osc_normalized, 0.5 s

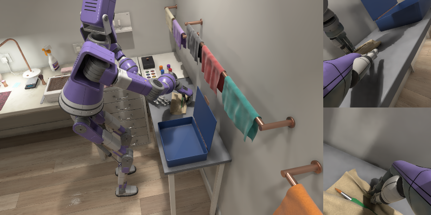R 542 67 736, 0 0 -100, 97 -26 0, 0, tips 15 39 126, 22 50 126, 4 49 126, -12 47 122. L 323 119 696, 9 -17 -98, -82 55 -17, 28, tips 56 -104 75, 26 -140 101, 4 -153 102, -18 -145 97. Base. Camera 232 -1137 1757, 8 75 -65, 99 -16 -6

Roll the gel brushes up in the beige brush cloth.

[-0.052, 0.007, 0.110, -0.007, 0.044, 0.048, 1.00, 0.000, 0.000, 0.000, 0.000, 0.000, 0.000, 0.000, 0.000, 0.000, 0.000, 0.000, 0.000, 0.000, 0.000, 0.000, 0.000, 0.000, 0.000, 0.42, 0.000, 0.000, 0.000, 0.000, 0.000, 0.000, 0.000, 0.000, 0.000, 0.000, 0.000, 0.000, 0.000, 0.000, 0.000]
